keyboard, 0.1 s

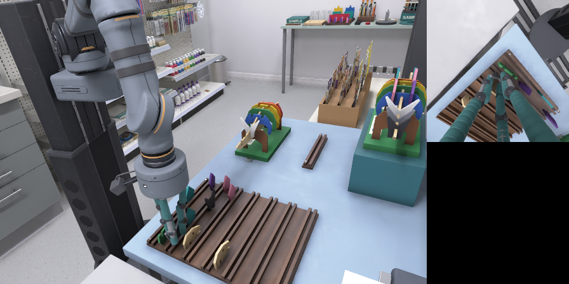R -134 498 477, -1 100 0, -85 -1 52, 21. Base. Camera 1342, -5 49 87, 100 9 0

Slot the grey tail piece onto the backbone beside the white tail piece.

> x21
